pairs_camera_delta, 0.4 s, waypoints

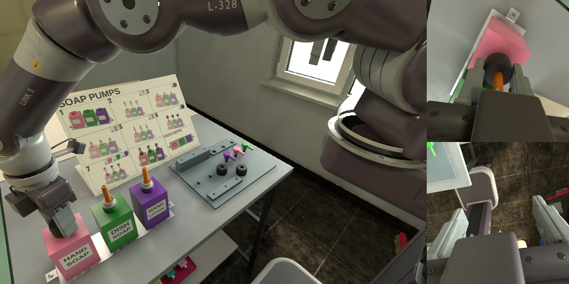R 373 -288 748, -4 83 56, 73 -35 58, 94. L -306 164 437, -4 83 55, -88 -29 37, 38. Base. Camera 519, 5 -83 -55

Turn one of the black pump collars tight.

R: position x=-1 y=+0 z=+0 | L: position x=-3 y=+1 z=-1 rotation rx=-2.8 ry=+42.4 rz=+28.5 grip=-3 | base forward=+0 left=+0 turn_left=+0.0
